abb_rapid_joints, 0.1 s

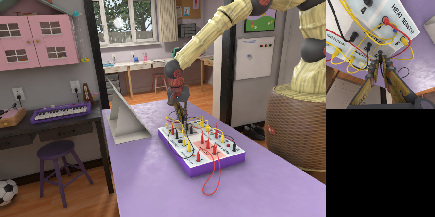R joints -1 19 62 49 -23 63 135, 626 -82 101, -19 -35 -92, 86 -51 2, 10. Torso joints 262. Base. Camera 799 846 490, -8 -94 -34, -99 10 -6
MoveAbsJ [-1.2,19.1,62.4,48.9,-22.6,63.0,135.0], vmax, fine, tool0;
g_MoveTo 10.4;
Set_torso [261.8];
Set_base [0.0,0.0,0.0];

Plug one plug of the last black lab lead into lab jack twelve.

MoveAbsJ [-1.3,19.5,62.5,48.9,-22.9,62.8,135.3], vmax, fine, tool0;
g_MoveTo 5.7;
Set_base [0.0,0.1,0.0];
